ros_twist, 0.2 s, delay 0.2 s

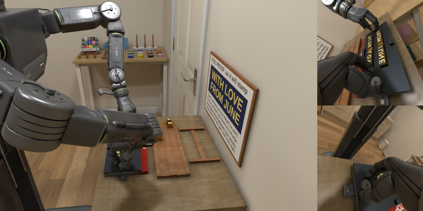R 402 -192 38, -2 3 -100, -76 65 4, 31, tips 12 17 105, 20 61 105, 5 61 105, -8 34 55, -18 33 50. L 407 42 42, 2 -5 -100, -39 92 -5, 31, tips 12 -18 104, 20 -61 105, 5 -61 105, -8 -34 55, -18 -33 50. Base. Camera 462 -766 555, 9 88 -47, 99 -11 0

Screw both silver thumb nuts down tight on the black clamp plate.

right_twist: {linear: {x: 0.004, y: 0.001, z: -0.011}, angular: {x: -0.03, y: 0.00, z: 1.91}}
right_gripper: {position: 0.031}
right_thumb: {thumb_x: 0.000, thumb_y: 0.000, thumb_z: 0.000}
right_index: {index_x: 0.000, index_y: 0.000, index_z: 0.000}
right_middle: {middle_x: 0.000, middle_y: 0.000, middle_z: 0.000}
right_ring: {ring_x: 0.000, ring_y: 0.000, ring_z: 0.000}
right_little: {little_x: 0.000, little_y: 0.000, little_z: 0.000}
left_twist: {linear: {x: -0.005, y: 0.012, z: -0.012}, angular: {x: 0.01, y: 0.03, z: 1.86}}
left_gripper: {position: 0.030}
left_thumb: {thumb_x: 0.000, thumb_y: 0.000, thumb_z: 0.000}
left_index: {index_x: 0.000, index_y: 0.000, index_z: 0.000}
left_middle: {middle_x: 0.000, middle_y: 0.000, middle_z: 0.000}
left_ring: {ring_x: 0.000, ring_y: 0.000, ring_z: 0.000}
left_little: {little_x: 0.000, little_y: 0.000, little_z: 0.000}
cmd_vel: {linear: {x: 0.000, y: 0.000}, angular: {z: 0.00}}
